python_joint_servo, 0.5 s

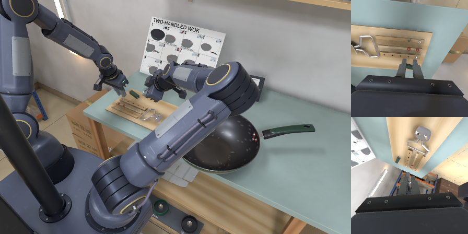R joints 22 41 48 107 -16 27 -88, 472 21 156, 16 71 -69, -88 -22 -42, 8. L joints -24 30 -21 112 -26 25 26, 487 175 84, 31 0 -95, 1 100 0, 17. Torso joints 529. Base. Camera -159 -480 746, 64 37 -67, 50 -86 0
right.servo_j([0.377, 0.724, 0.835, 1.859, -0.285, 0.475, -1.531])
right.gripper.move(0.008)
left.servo_j([-0.419, 0.529, -0.361, 1.956, -0.462, 0.445, 0.456])
left.gripper.move(0.017)
torso.move(0.529)
base.move(0.000, 0.000, 0.000)

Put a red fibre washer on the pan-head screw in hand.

right.servo_j([0.867, 0.924, 1.167, 1.853, 0.015, 0.717, -1.608])
right.gripper.move(0.007)
left.servo_j([-0.415, 0.625, -0.383, 1.973, -0.473, 0.331, 0.491])
